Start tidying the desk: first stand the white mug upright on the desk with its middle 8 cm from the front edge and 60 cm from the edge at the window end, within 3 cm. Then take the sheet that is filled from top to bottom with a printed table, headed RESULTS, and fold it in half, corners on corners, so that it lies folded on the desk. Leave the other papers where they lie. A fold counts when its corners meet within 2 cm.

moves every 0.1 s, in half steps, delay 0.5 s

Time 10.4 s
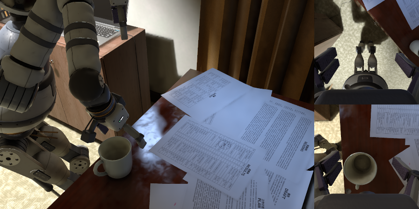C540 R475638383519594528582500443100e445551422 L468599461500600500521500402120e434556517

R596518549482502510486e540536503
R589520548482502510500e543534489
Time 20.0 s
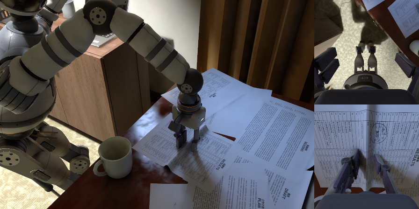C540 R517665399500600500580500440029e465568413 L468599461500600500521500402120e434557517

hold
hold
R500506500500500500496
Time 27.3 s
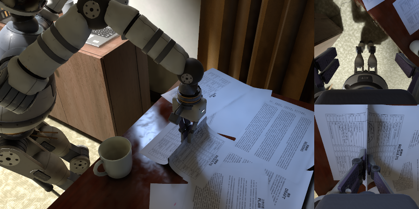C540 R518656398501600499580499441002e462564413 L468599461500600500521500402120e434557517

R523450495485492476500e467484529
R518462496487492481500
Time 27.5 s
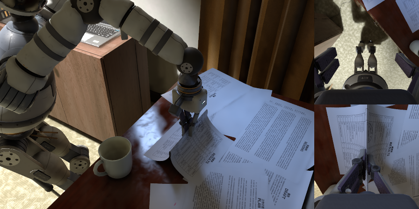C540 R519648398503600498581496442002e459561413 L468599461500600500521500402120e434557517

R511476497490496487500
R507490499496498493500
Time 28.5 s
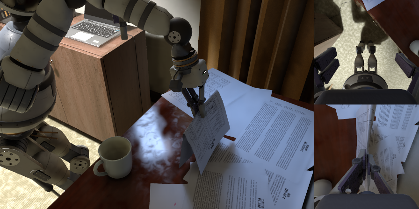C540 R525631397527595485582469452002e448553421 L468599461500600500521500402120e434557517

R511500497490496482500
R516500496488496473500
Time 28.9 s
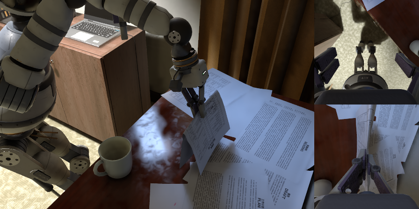C540 R525631397528595484582468452002e448553421 L468599461500600500521500402120e434557517

R518498496481494466500e483500520
R517500497483494469500e487502518
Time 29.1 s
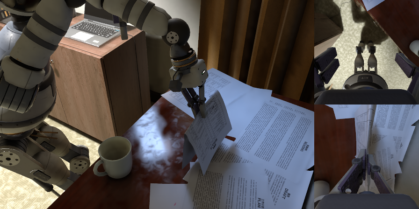C540 R526631396533592481580462454002e446553423 L468599461500600500521500402120e434557517

R510500499490496482500
R504500501
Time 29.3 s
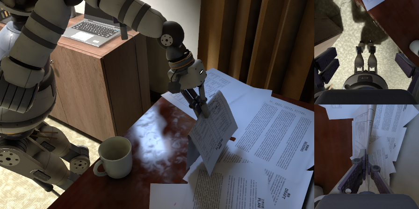C540 R528631396541589478577454457002e445553424 L468599461500600500521500402120e434557517

hold
hold
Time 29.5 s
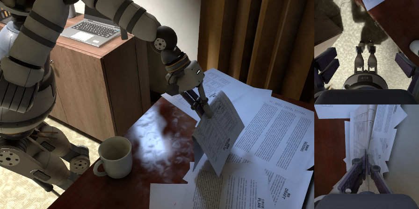C540 R530631396551582474572442462001e443553426 L468599461500600500521500402120e434557517

hold
hold
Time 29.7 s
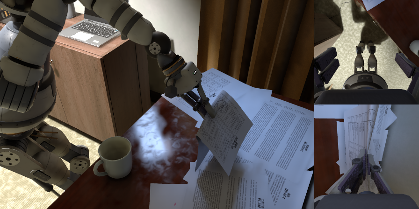C540 R531631395561574470566433467001e442553429 L468599461500600500521500402120e434557517

hold
hold
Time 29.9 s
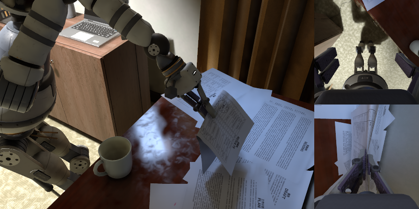C540 R532631395561574470566432468001e441553429 L468599461500600500521500402120e434557517

hold
hold
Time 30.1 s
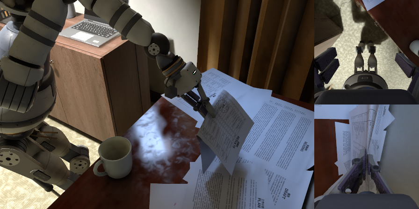C540 R532631395561574470566432467001e441553429 L468599461500600500521500402120e434557517

hold
R500500500500500497500
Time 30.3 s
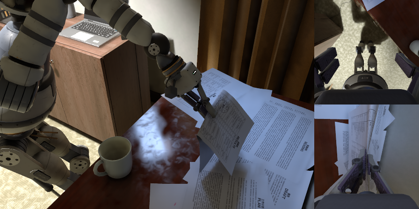C540 R532631395561574470566432467001e441553429 L468599461500600500521500402120e434557517

hold
R506500497
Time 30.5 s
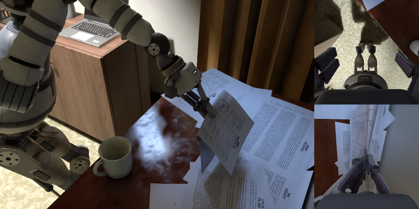C540 R532631395561574470566432467001e441553429 L468599461500600500521500402120e434557517

R517500492497496497500
R533502485494494491500
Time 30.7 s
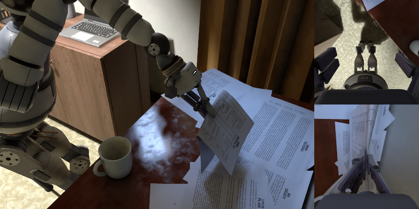C540 R532631395561574470566432467001e442553429 L468599461500600500521500402120e434557517

R547506476493490484500
R543512478493490479500
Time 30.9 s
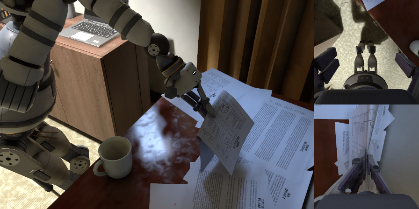C540 R532631395561573470566432467001e441553429 L468599461500600500521500402120e434557517

R516524490490490476500
R482534507490494476500
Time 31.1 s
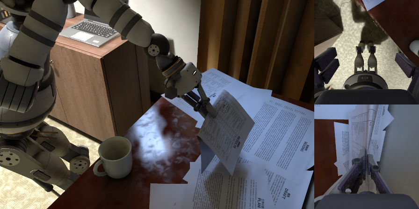C540 R532631395562573470565432468001e442553429 L468599461500600500521500402120e434557517

R453540524492498477500e491520542
R437546528493500482500e490516535
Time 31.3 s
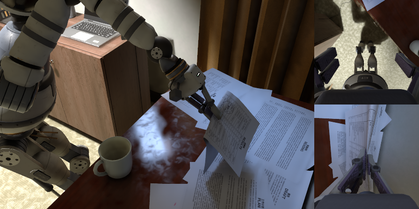C540 R536632393565570470564429471001e444554427 L468599461500600500521500402120e434557517

R435550528494500489500e497512520
R438552525497500494500e504510507
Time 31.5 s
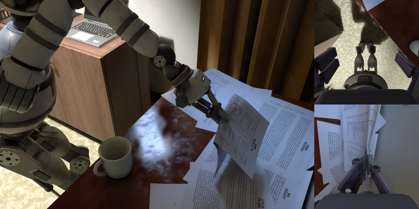C540 R540634391573563471558422476001e448556425 L468599461500600500521500402120e434557517

R442550526e510508499
R445552526e520510489
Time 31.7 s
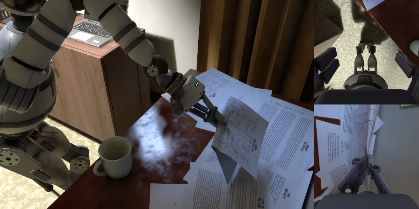C540 R536638393578555471551417479001e448558429 L468599461500600500521500402120e434557517

R450550524e527510482
R456548521e531518481
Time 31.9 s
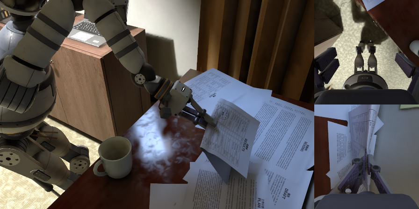C540 R531642395580551469547414481001e447558430 L468599461500600500521500402120e434557517

R463544517500500500500e533520482
R469538514e531522483
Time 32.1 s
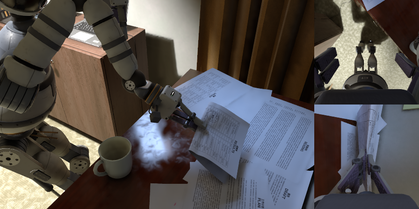C540 R523648399581549469546413482001e448560431 L468599461500600500521500402120e434557517

R479526510e524516485
R487518507e517510489
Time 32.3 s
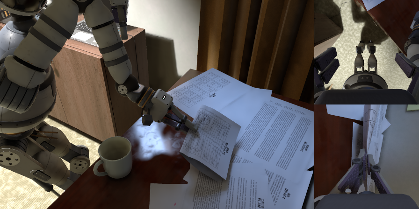C540 R517653401581549469546413482001e450561430 L468599461500600500521500402120e434556517

hold
hold
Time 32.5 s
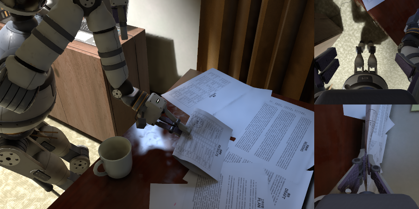C540 R513657403581549469546413482001e453563428 L468599461500600500521500402120e434557517

hold
hold
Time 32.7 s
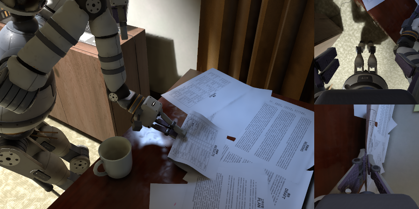C540 R511660404581549469546413482001e455564427 L468599461500600500521500402120e434557517

R499500499500500500518
hold
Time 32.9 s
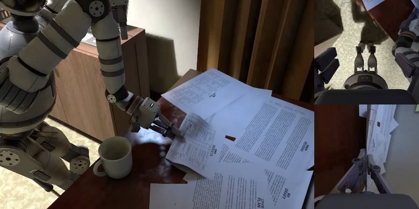C540 R510661405581549469546413482001e457565426 L468599461500600500521500402120e434557517

R500500500
hold
hold
